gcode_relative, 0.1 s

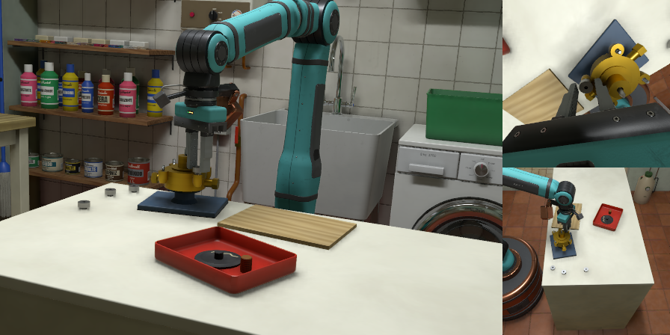R 548 38 101, 0 0 -100, -23 -97 0, 30. Camera 1495 763 351, -83 -52 -21, -54 84 6

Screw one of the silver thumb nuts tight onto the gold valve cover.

G91 G1 X0.0 Y0.0 Z0.0 A0.0 B0.0 C-5.6 S30.4
